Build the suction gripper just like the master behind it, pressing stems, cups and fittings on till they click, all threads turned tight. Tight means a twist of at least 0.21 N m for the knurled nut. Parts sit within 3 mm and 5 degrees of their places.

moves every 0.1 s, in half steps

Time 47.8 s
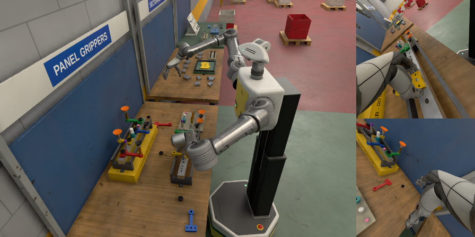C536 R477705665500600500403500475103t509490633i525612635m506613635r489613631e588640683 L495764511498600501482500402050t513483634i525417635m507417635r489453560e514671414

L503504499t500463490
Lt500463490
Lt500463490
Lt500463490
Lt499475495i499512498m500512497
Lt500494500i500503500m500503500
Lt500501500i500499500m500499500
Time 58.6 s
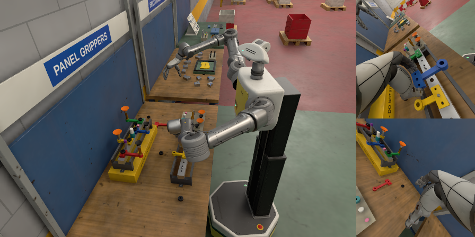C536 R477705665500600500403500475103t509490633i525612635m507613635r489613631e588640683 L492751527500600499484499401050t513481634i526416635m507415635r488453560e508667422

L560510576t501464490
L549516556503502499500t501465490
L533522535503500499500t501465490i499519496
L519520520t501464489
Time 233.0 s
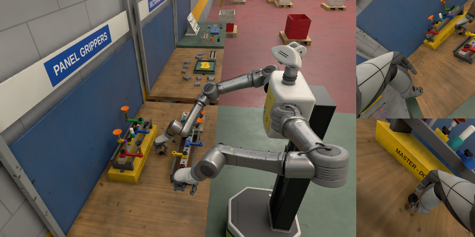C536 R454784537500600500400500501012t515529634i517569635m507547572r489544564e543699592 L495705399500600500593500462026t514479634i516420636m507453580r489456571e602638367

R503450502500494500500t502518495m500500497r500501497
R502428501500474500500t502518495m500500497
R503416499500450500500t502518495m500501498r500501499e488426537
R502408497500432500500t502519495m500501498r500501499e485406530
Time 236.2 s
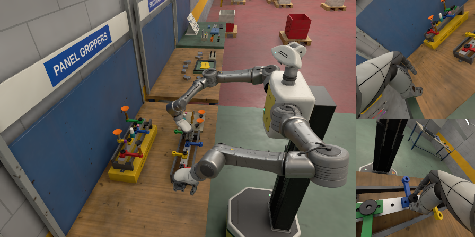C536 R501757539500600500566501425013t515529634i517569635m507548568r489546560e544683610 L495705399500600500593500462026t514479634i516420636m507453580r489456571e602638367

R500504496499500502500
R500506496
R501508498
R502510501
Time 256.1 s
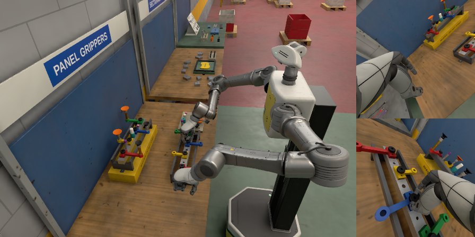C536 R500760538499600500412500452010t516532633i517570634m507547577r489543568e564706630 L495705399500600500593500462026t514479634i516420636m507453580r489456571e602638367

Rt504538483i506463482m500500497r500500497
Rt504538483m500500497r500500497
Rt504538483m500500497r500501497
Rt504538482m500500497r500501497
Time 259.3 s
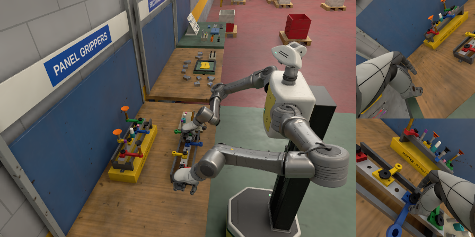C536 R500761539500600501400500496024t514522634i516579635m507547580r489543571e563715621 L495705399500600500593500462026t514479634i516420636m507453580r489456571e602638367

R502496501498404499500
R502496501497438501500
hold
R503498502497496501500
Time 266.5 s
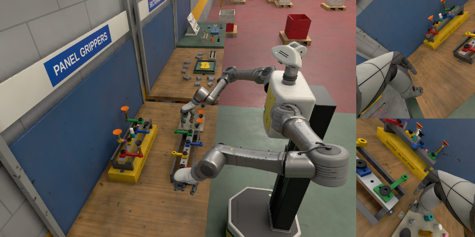C536 R501754589499600499400499492016t515528634i516573635m506547581r489543572e590698655 L495705399500600500593500462026t514479634i516420636m507453580r489456571e602638367

R502518628
R503520627500502500500
R503522627
R501524626
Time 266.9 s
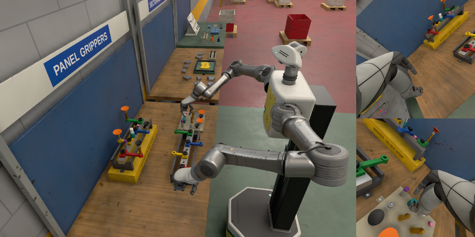C536 R501759616500600499400500493016t515528634i516573635m506547581r489543571e602691662 L495705399500600500593500462026t514479634i516420636m507453580r489456571e602638367

R502528624
R502532617e519478511
R503534603
R502534584
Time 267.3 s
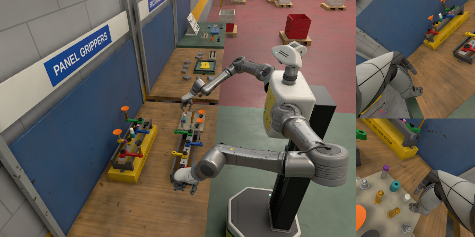C536 R500766640500600499400500493016t515528634i516573635m506547581r489543571e607686665 L495705399500600500593500462026t514479634i516420636m507453580r489456571e602638367

R504534558
R503530534
R503518515
hold
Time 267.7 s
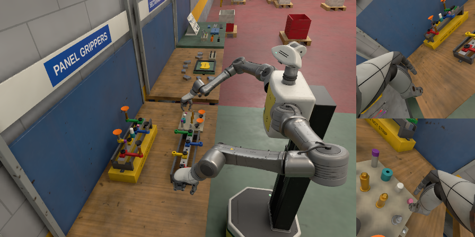C536 R501772649500600499400500493016t515528634i516573635m506547581r489543571e607688665 L495705400500600500593500462026t514479634i516420636m507453580r489456571e602638367

hold
hold
hold
R499514502
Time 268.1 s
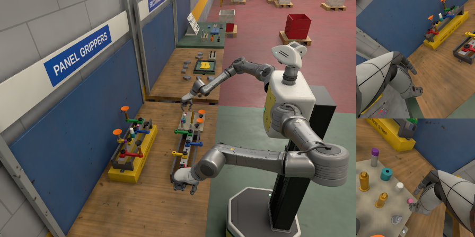C536 R501772649500600499400500493016t515528634i516573635m506547581r489543571e607688665 L495705399500600500593500462026t514479634i516420636m507453580r489456571e602638367

R496530502503500499500
R497534501
R502528501
R503516499
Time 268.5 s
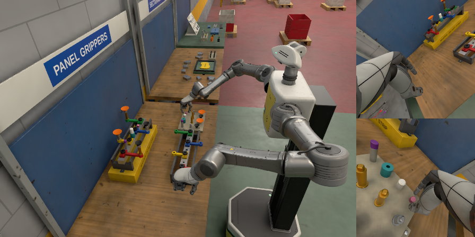C536 R500778649500600501400500493016t515528634i516573635m506547581r489543571e605692663 L495705399500600500593500462026t514479634i516420636m507453580r489456571e602638367

hold
R502498501
Rt500502500i500499500
Rt501505500i500496500
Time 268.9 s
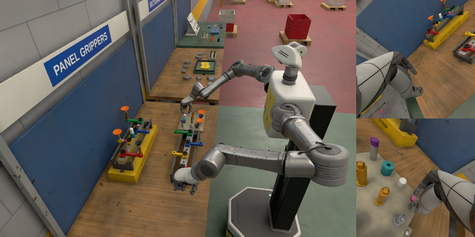C536 R500779649500600501400500493015t515528634i516573635m506547581r489543571e605693663 L495705399500600500593500462026t514479634i516420636m507453580r489456571e602638367

hold
R503498499t501504500i500496500
Rt501503500i500496500
Rt500503500i500496500
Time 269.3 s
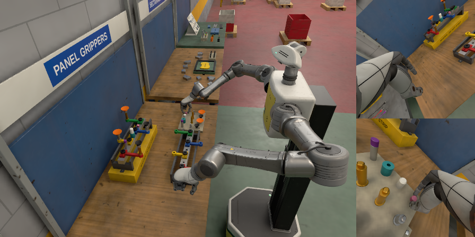C536 R500779649500600501400500493008t516533634i517568635m506547580r489543571e605693663 L495705399500600500593500462026t514479634i516420636m507453580r489456571e602638367

Rt500503500i500496500
Rt500504500i500495500
Rt500505498i500495498m500500499
Rt502516495i503484494m500500497r500500498
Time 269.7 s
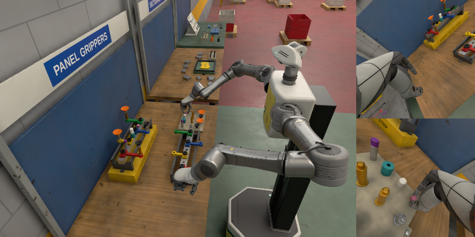C536 R500779649500600501400500493005t516535634i517565636m506547580r489543571e605693663 L495705399500600500593500462026t514479634i516420636m507453580r489456571e602638367

Rt503527489i505474488r500500497
Rt503529488i505473488m500500496r500500497
Rt503529487i505472487m500500497r500500497
Rt503529488m500500497r500500497
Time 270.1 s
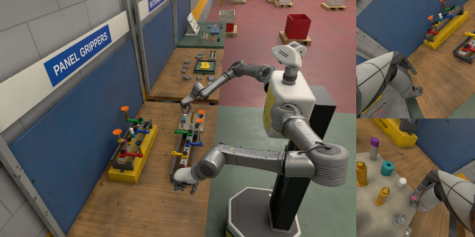C536 R500779649500600501400500493002t516537633i517564635m506547576r489543568e605693663 L495705399500600500593500462026t514479634i516420636m507453580r489456571e602638367

Rt503528488m500500497r500500497
Rt503528488m500500497r500501497
Rt503528488m500500497r500501497
R503494499t503528488m500500497r500501497
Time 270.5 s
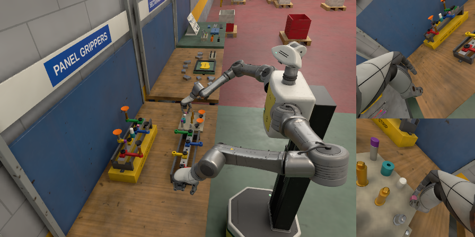C536 R500779649500600501400500493002t516537633i517564635m507547573r489544564e605693663 L495705399500600500593500462026t514479634i516420636m507453580r489456571e602638367

R503476499t503528488m500500497r500501497
R501452498t503528488m500500497
R496422491t503528488m500501497r500501499
R492402482500504500500t503528488r500501499
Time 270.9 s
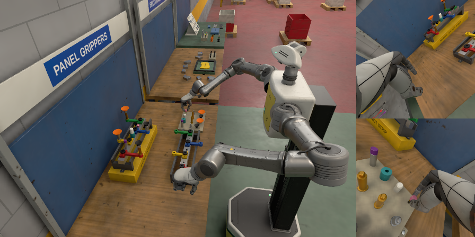C536 R499770648500600501400500493003t516537633i517564635m507548569r489545561e606687664 L495705400500600500593500462026t514479634i516420636m507453580r489456571e602638367

R483392462500506500500t503528488
R474394446500510500500t503528488e473456498
R468402431498512499500t503528488e463468492
R465410420498514499500t503528488
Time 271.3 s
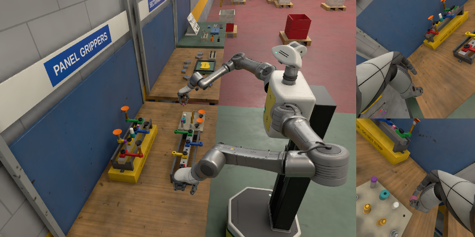C536 R494748638500600501400500500003t516537633i517564635m507549568r489546560e603679665 L495705399500600500593500462026t514479634i516420636m507453580r489456571e602638367

R467422409500514500500t503528488
R471428402500516500500t503528488
R479438396500518500500t503528488
R486446388500518500500t503528488e426500464
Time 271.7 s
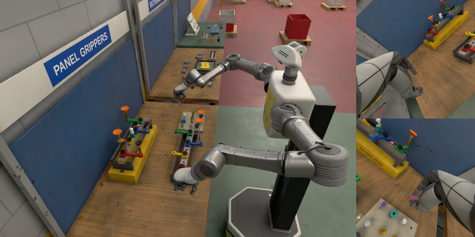C536 R488734618500600500401500512003t516537633i517564635m507549568r489546560e591678660 L495705399500600500593500462026t514479634i516420636m507453580r489456571e602638367

R494458383500518500500t503528488
R502468381500518500500t503528488
R514480379500518500500t503528488
R525492381501516498500t503528488
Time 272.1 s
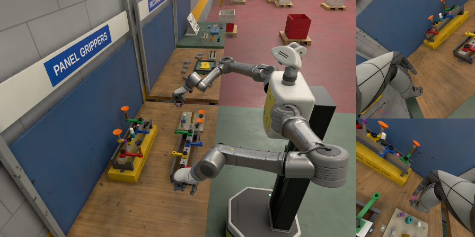C536 R488727593499600500403499525003t516537633i517564635m507549568r489546560e576681651 L495705399500600500593500462026t514479634i516420636m507453580r489456571e602639367

R533506383500516500500t503528488
R538518386498516499500t503528488e435528432
R542536391498514499500t503528488
R544552400500514500500t503528488
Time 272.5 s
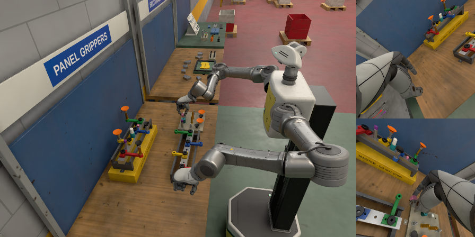C536 R495730568500600500407499536003t516537633i517564635m507549568r489546560e563687638 L495705399500600500593500462026t514479634i516420636m507453580r489456571e602638367

R542574416501512498500t503528488
R535584432501510498500t503528488
R526588455t503528488e493558459
R518582473t503528488e503548474
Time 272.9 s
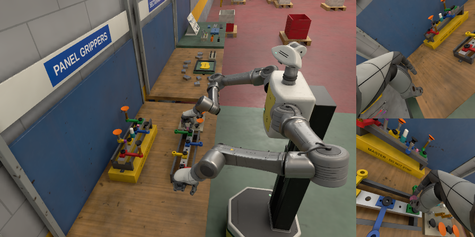C536 R502747553500600501410500543003t516537633i517564635m507549568r489546560e558701625 L495705399500600500593500462026t514479634i516420636m507453580r489456571e602638367

R510566490t503528488e508536486
R505548499t503528488e507524492
R503526499t503528488
R502508501t503528488
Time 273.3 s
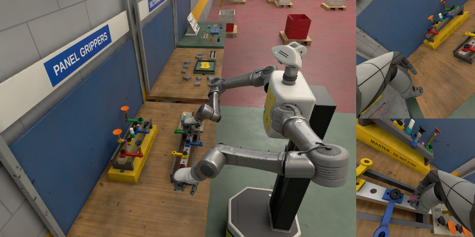C536 R503758552500600501410500543003t516537633i517564635m507549568r489546560e560706623 L495705399500600500593500462026t514479634i516420636m507453580r489456571e602638367

Rt503528488
Rt503528488
Rt503528488
Rt503528488
Rt503528488
R502498504t503528488
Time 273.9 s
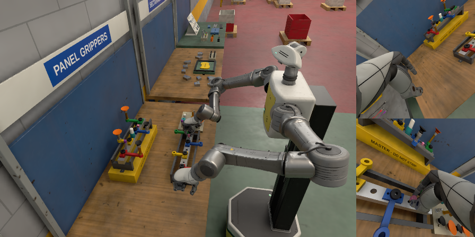C536 R503758552500600501410500543003t516537633i517564635m507549568r489546560e560706623 L495705399500600500593500462026t514479634i516420636m507453580r489456571e602638367

Rt503528488
Rt503528488
Rt503528488
Rt503528488
R502498501t503528488
Rt503528488
Rt503528488
Rt503528488
Rt503528488
R503500502499500502500t503528488
R504502500501500503500t503528488
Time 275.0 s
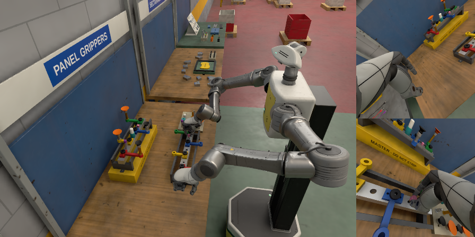C536 R503758552500600501410500543003t516537633i517564635m507549568r489546560e560706624 L495705399500600500593500462026t514479634i516420636m507453580r489456571e602638367

R506510501502500504500t503528488
R503518502t503528488
R503518502t503528488
Rt503528488
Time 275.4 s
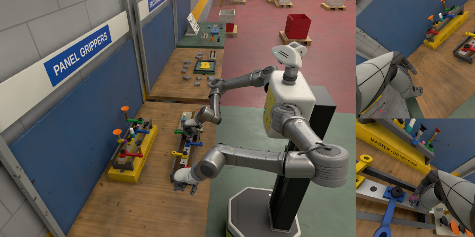C536 R503762552499600502410498543003t516537633i517564635m507549568r489546560e561708623 L495705399500600500593500462026t514479634i516420636m507453580r489456571e602638367

R503502502t504528488
Rt504528488
Rt504528488
R502500501t504528488
R502504501499500502500t504528488
R503508502t504528488
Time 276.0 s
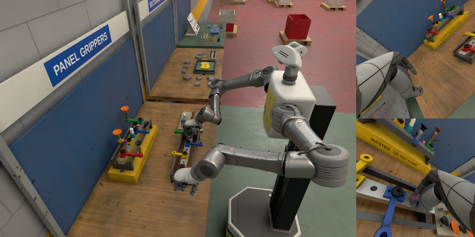C536 R503762552498600502410498543003t516537633i517564635m507549568r489546560e561709623 L495705399500600500593500462026t514479634i516420636m507453580r489456571e602638367

R503510502501500503500t504528488
R503508502t504528488
R502506501t504528488
Rt504528488
